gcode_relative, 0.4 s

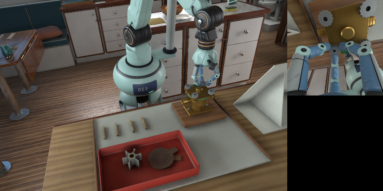R 411 168 138, -1 0 -100, -67 -74 0, 23, tips 0 -20 146, 16 8 145, -18 10 147. Base. Camera 1074 -208 593, -81 15 -56, 24 97 -8

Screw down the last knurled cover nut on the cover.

G91 G1 X0.1 Y-0.1 Z4.5 A0.2 B0.1 C39.0 S31.1
M100 (thumb) 0.0 -1.4 1.1
M100 (index) 1.9 2.1 1.0
M100 (middle) -1.2 0.9 0.0
